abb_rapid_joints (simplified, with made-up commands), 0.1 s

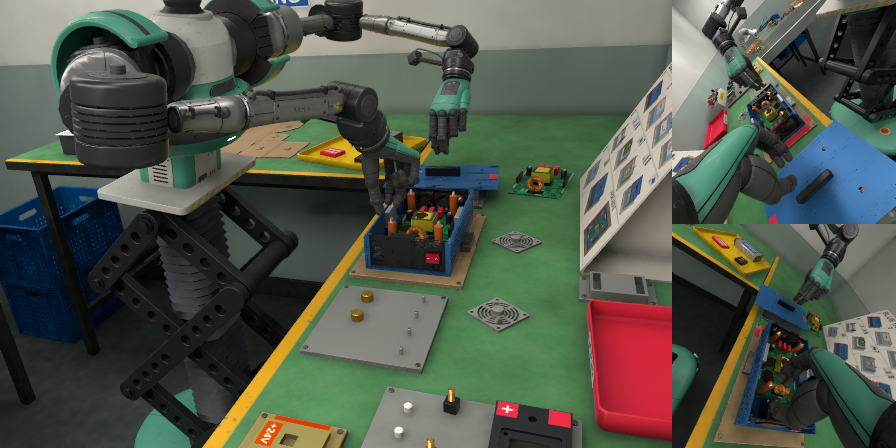R joints 99 54 -101 121 92 -45 -9, 411 -50 115, 0 -1 -100, 28 96 -1, 25, tips 15 27 125, 23 67 125, 7 67 125, -10 40 66, -21 39 59. L joints 103 71 -104 97 127 -70 -79, 448 271 116, 1 1 -100, 10 99 1, 18, tips 15 -30 124, 23 -63 125, 5 -62 126, -10 -41 59, -21 -38 55. Torso joints 241. Base. Camera 670 -931 492, -34 85 -41, 94 34 -8
T_ROB_R: MoveAbsJ [99.4,53.9,-100.7,120.8,91.6,-45.3,-9.0], v10, fine, tool0;
T_ROB_R: g_MoveTo 25.4;
T_ROB_R: Set_thumb [15.0,26.6,124.6];
T_ROB_R: Set_index [23.4,67.0,125.5];
T_ROB_R: Set_middle [6.7,67.1,125.4];
T_ROB_R: Set_ring [-9.5,40.1,66.2];
T_ROB_R: Set_little [-21.1,38.7,59.2];
T_ROB_L: MoveAbsJ [102.9,70.9,-104.1,97.4,127.0,-70.4,-79.1], v10, fine, tool0;
T_ROB_L: g_MoveTo 17.7;
T_ROB_L: Set_thumb [15.3,-29.5,124.3];
T_ROB_L: Set_index [22.7,-62.6,125.5];
T_ROB_L: Set_middle [4.8,-62.0,125.6];
T_ROB_L: Set_ring [-9.5,-40.8,58.9];
T_ROB_L: Set_little [-20.7,-38.3,54.8];
Set_torso [240.9];
Set_base [0.0,0.0,0.0];

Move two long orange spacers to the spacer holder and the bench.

T_ROB_R: MoveAbsJ [97.0,49.8,-102.1,119.2,86.7,-42.5,-5.5], v300, fine, tool0;
T_ROB_R: g_MoveTo 25.2;
T_ROB_R: Set_thumb [14.8,26.4,124.6];
T_ROB_R: Set_index [23.4,66.6,124.9];
T_ROB_R: Set_middle [6.3,67.0,124.9];
T_ROB_R: Set_ring [-9.9,40.1,65.9];
T_ROB_R: Set_little [-20.7,38.6,59.2];
T_ROB_L: MoveAbsJ [103.6,61.1,-105.0,93.5,129.0,-72.6,-82.8], v400, fine, tool0;
T_ROB_L: g_MoveTo 25.0;
T_ROB_L: Set_thumb [15.4,-26.9,124.2];
T_ROB_L: Set_index [23.4,-67.1,125.6];
T_ROB_L: Set_middle [5.8,-66.9,125.7];
T_ROB_L: Set_ring [-9.6,-39.9,63.2];
T_ROB_L: Set_little [-20.4,-38.4,56.2];
Set_base [-0.1,-0.1,0.0];
